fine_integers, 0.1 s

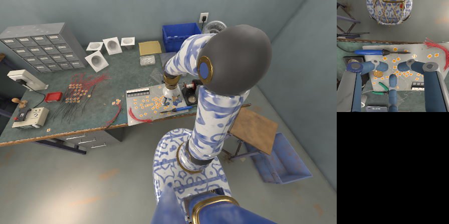R 382 39 907, 0 0 -100, 49 87 0, 23, tips 0 -20 132, 17 10 132, -17 10 133. Base. Camera 5 138 1480, 48 -11 -87, -22 -98 0
38166,3859,90722,7980,30359,9,2307,0,-1965,13233,1677,988,13246,-1679,991,13251,0,0,0

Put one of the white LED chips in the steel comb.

38117,3785,90790,7980,30349,27,2321,0,-1971,13311,1695,1041,13287,-1694,1041,13287,1608,1487,-145
